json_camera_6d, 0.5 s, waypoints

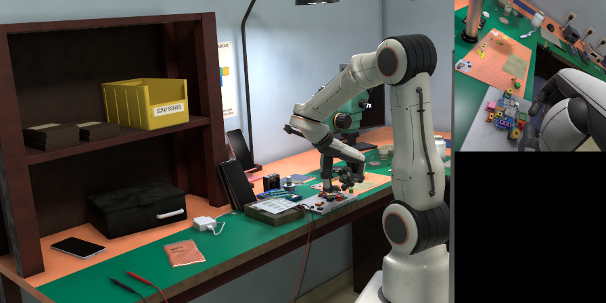R 344 124 1680, 7 96 27, 87 -19 46, 3, tips 24 49 155, 25 86 157, 9 61 103, -14 57 93, -30 56 83. Camera 560, -8 -97 -22
{"arm": {"position": [0.344, 0.124, 1.680], "rotation": [-0.496, -0.198, 0.846, 0.866, -0.190, 0.463], "gripper": 0.003, "thumb": [0.024, 0.049, 0.155], "index": [0.025, 0.086, 0.157], "middle": [0.009, 0.061, 0.103], "ring": [-0.014, 0.057, 0.093], "little": [-0.030, 0.056, 0.083]}}

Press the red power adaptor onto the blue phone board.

{"arm": {"position": [0.346, 0.124, 1.687], "rotation": [0.139, -0.240, 0.961, 0.983, -0.083, -0.163], "gripper": 0.003, "thumb": [0.024, 0.049, 0.155], "index": [0.025, 0.084, 0.157], "middle": [0.009, 0.062, 0.106], "ring": [-0.014, 0.057, 0.094], "little": [-0.030, 0.056, 0.084]}}
